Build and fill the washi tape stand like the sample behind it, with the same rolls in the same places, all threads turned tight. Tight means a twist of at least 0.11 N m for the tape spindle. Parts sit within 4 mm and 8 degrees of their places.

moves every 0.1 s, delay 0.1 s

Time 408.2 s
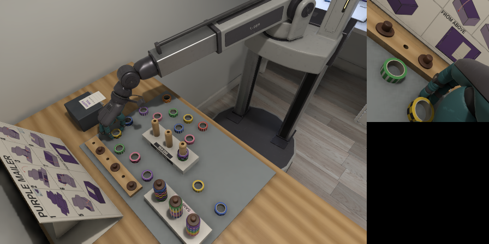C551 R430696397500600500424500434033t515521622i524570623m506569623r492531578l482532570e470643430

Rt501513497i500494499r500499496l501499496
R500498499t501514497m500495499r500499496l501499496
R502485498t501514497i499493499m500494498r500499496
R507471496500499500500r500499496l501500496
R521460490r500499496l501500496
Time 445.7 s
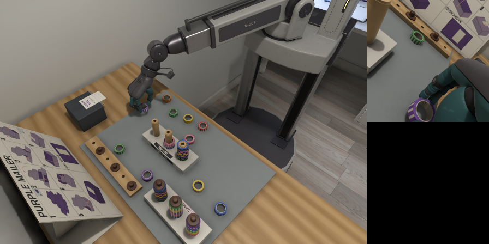C551 R455688424500600500427500431031t515523622i524568623m507569623r492529571l484531562e495637456

R524456459t500507499i500496499m499495499r500499496l500500498
R528462454500499500500t501505499i500497499m500496499r500500496l500501499
R530468450t501504499r500501498l500501501
R531473448t501503499r500501500l500501504
R532478447t500507499r500501501
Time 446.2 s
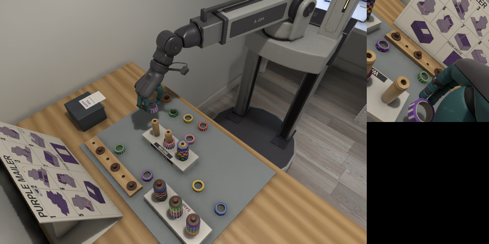C551 R469667402500600500428500431032t515521622i524567623m507569623r492529567l483531559e506619440

R532483448t501513497i499495499m499494498r500500499l501500502
R526491457t501516496i499494499r500500497l501500499
R518499468t501516496m500493498r500500496l501500498
R509502483r500500496l501500498
Rt501513498r500500496l501500498
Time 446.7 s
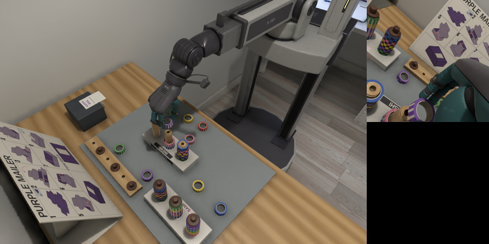C551 R483662380500600500428500431031t515522622i524567623m506568623r492529567l483531559e517613420

Rt501512498
Rt501510498i499494499l500500499
Rt501509498i499495499m499494498
Rt501507498i499496499m499495498l500500501
Rt500505499i500497500r499500501l501500503
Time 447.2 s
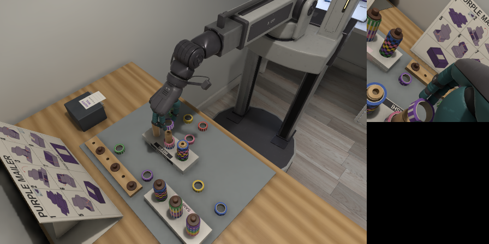C551 R483662380500600500428500431031t515521622i524567623m506568623r492529564l483531557e518614419

R499500501m500496499r499500502l501500504
Rt501511497i500495499m500495498
Rt501510498r500500499l501500501
Rt500509498i499496499r500500497
Rt500511498
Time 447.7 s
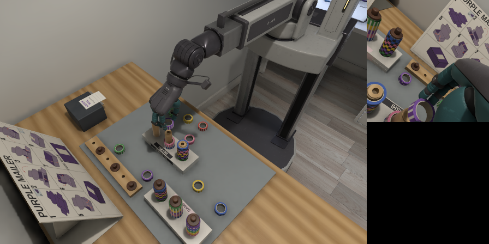C551 R483662380500600500428500431031t515521622i524567623m506568623r492529567l483531559e518614419

R499506498t501516496i499494499m500493498l501500500
R498517496l501500499
R498522496r500500497
R498521497t501513498
R499522499t501511498
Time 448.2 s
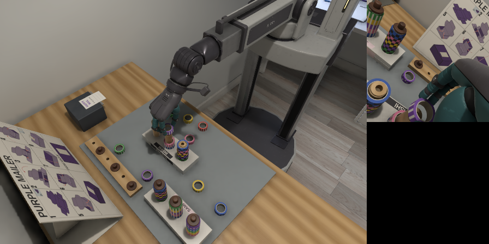C551 R483669379500600500428500431031t515522622i524567623m506568623r492529564l483531557e518618418

R499528500i499494499
R500529500t501509498i499495499m500493498
R499523500t501508498i499497499m500494498
R499514500t500507499m500495499r499501500l500500502
R499506500
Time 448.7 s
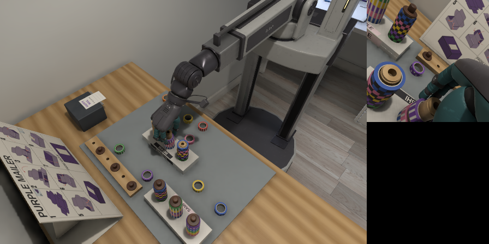C551 R482681379500600500428500431032t515521622i524567623m507568623r493529564l483531557e517629418

Rt500512497i499496499m500494498
Rt500515497i499495500m499493498
Rr500500498l501500500
R499500500500499500500t500507499i500497500m500496499r500500499
R499500500500498500500t500499500i500500499m501500500r500500501l500501500
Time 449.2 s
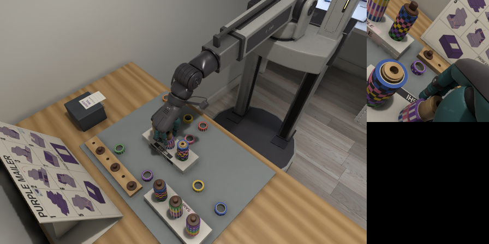C551 R483682379500600500428500430031t515521622i524567623m506568623r492529565l482530558e517630418

R499500500500497500500t500499500i500501499r500500501l500500501
R499500500500497500500t500499500i500502500m500501500
R499498500500497500500t500499500i500502500m500501500r500500499
R499496500500497500500i500501499m500502500r500500499
R500489499t500496499i500505499m500505499r499500500
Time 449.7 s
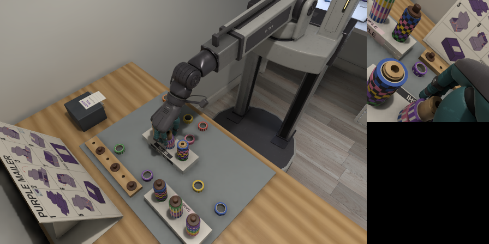C551 R482681379500600500432500427036t515518623i524569624m507570624r492529566l482530559e517630419

R501477498t500494499i500510499m500510499r499500503l501500504
R507470490t500494500i500511500m500510500l501500506
R516472475t500497500m500507500r500499506l500501509
R526479461500501500500t500501500i500504500r500500506
R532487452500502500500t500501500r500500505
